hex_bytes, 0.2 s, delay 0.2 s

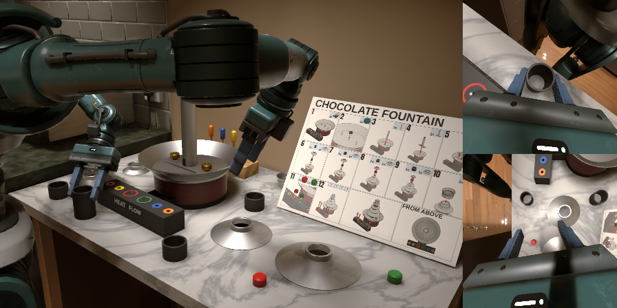R 27 276 764, -38 91 17, 42 1 91, 70. L -352 429 952, -17 71 -69, -97 -1 23, 49. Base. Camera 487, 0 32 95, 100 -1 0

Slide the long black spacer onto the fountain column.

8008008008008008005DF8ED79F6A88098007F4A41800800800
